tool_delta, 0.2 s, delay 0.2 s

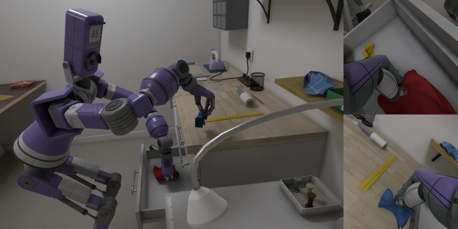R 106 407 918, 0 100 0, 99 0 16, 0, tips 15 42 125, 22 53 126, 3 49 125, -13 47 122. L -103 876 1109, -5 90 44, -9 -44 89, 0, tips 15 -31 124, 21 -46 124, 8 -46 125, -12 -47 122. Base. Camera 1368, -3 40 91, 100 8 0

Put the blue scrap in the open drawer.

R500500500t505535482i497477489m502492496r500500500 L500485501497500500500t504468486i497518491m497509495r500500500 B500500500
